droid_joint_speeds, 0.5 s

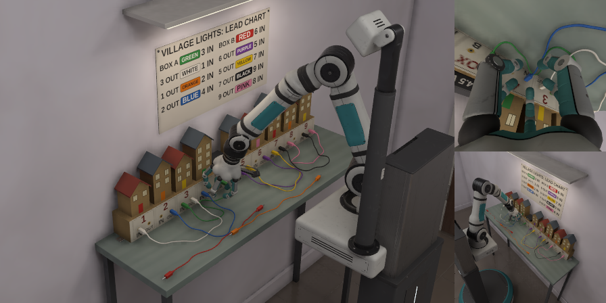R joints -21 15 126 -22 20 -31, 538 148 936, 36 0 -93, 30 95 12, 51, tips 0 -34 147, 32 -11 147, 19 27 147, -20 27 147, -32 -10 146. Torso joints 667. Base. Camera -800 1597 2229, 58 -64 -50, -74 -67 1

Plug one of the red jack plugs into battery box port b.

[0.07, -0.11, 0.07, 0.42, 0.32, 0.66, 0.68, 0.000, 0.000, 0.000, 0.000, 0.000, 0.000, 0.000, 0.000, 0.000, 0.000, 0.000, 0.000, 0.000, 0.000, 0.000, 0.000, 0.000, 0.000, 0.000]
